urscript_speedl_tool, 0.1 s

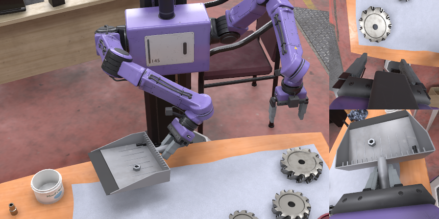R -48 1179 1138, -65 66 -38, -38 15 91, 26. L 385 1100 1222, 0 100 0, -99 0 -11, 94. Camera 2031, -2 65 76, 100 4 0

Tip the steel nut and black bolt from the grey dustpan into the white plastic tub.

speedl(in_tool([0.196, 0.020, 0.104, 0.48, -0.10, 0.15]), a=5) # right
rq_move(210) # right
speedl(in_tool([0.000, 0.000, 0.000, 0.00, 0.00, 0.00]), a=5) # left
rq_move(0) # left
